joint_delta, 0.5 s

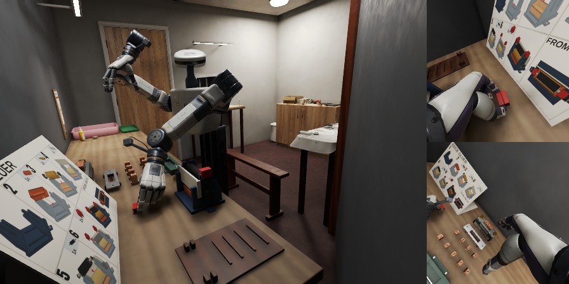R joints 123 5 -77 78 -97 101 -108, 516 72 383, 0 0 -100, 100 0 0, 96, tips 15 -12 123, 21 106 124, 4 106 125, -13 107 122, -28 104 102. L joints -66 136 36 89 57 -46 133, 683 370 18, 34 -22 -91, -52 -85 1, 18, tips 15 -23 124, 15 -68 125, 6 -43 73, -10 -40 65, -21 -39 59. Torso joints 594. Base. Camera 964 938 370, -73 -63 -26, -64 77 -6

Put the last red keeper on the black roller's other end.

L507499500503506497494484t501485497i502515496m500500494r500500494l500500495
